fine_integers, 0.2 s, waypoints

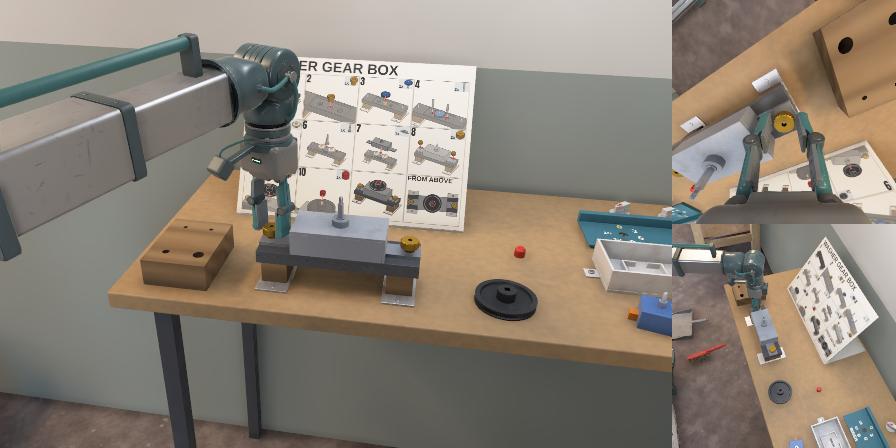R 705 -284 89, 0 0 -100, 45 89 0, 33. Camera -53 -495 507, 87 13 -47, 16 -99 2
70523,-28432,8893,7198,30544,-34,3256

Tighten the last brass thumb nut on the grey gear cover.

70526,-28434,8897,-3138,31219,-14,3259
